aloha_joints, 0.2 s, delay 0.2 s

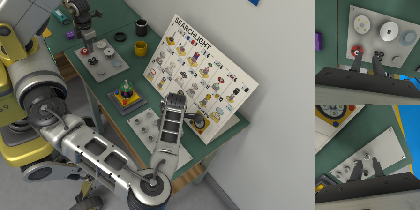R joints 94 69 -105 118 -95 79 -115, 373 -293 48, 0 0 -100, -28 -96 0, 30. L joints 96 74 -108 140 -98 81 -107, 280 249 59, 0 0 -100, 12 -99 0, 30. Torso joints 358. Base. Camera 89 -610 860, 32 46 -83, 87 -49 6
[1.675, 1.292, -1.885, 2.451, -1.717, 1.409, -1.860, 0.27, 1.633, 1.213, -1.839, 2.065, -1.654, 1.371, -2.003, 0.27, 0.358, 0.000, 0.000, 0.000]

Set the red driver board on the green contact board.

[1.645, 1.437, -1.906, 2.455, -1.768, 1.401, -1.991, 0.27, 1.633, 1.212, -1.839, 2.065, -1.654, 1.372, -2.002, 0.27, 0.358, 0.000, 0.000, 0.000]
